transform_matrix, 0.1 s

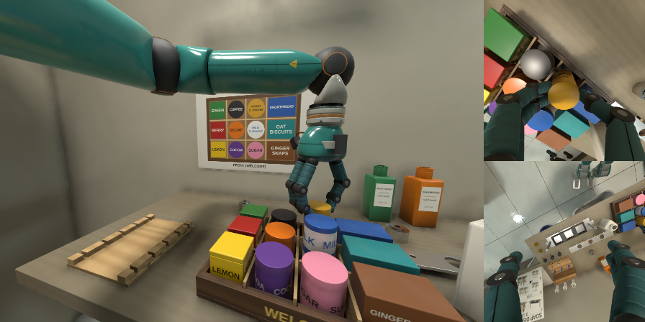R 476 -305 427, 0 1 -100, 0 100 1, 126, tips 0 -75 146, 12 74 147, -12 74 147. L 489 136 92, 0 1 -100, 84 -54 -1, 37, tips 0 28 145, 12 -26 146, -12 -26 146. Base. Head 40 8. Camera 179 60 218, 76 64 -14, 64 -77 0
right matrix: -1.000 0.002 0.003 0.476 0.002 1.000 0.005 -0.305 -0.003 0.005 -1.000 0.427; gripper: 0.126; thumb: 0.000 -0.075 0.146; index: 0.012 0.074 0.147; middle: -0.012 0.074 0.147
left matrix: 0.538 0.843 -0.004 0.489 0.843 -0.538 0.006 0.136 0.003 -0.007 -1.000 0.092; gripper: 0.037; thumb: 0.000 0.028 0.145; index: 0.012 -0.026 0.146; middle: -0.012 -0.026 0.146
base: 0.000 0.000 0.000
head: 0.700 0.141

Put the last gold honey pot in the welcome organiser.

right matrix: -1.000 0.002 0.004 0.476 0.002 1.000 0.005 -0.305 -0.004 0.005 -1.000 0.427
left matrix: 0.538 0.843 -0.002 0.489 0.843 -0.538 0.006 0.136 0.004 -0.005 -1.000 0.088; gripper: 0.022; thumb: 0.000 0.010 0.139; index: 0.012 -0.011 0.142; middle: -0.012 -0.011 0.142
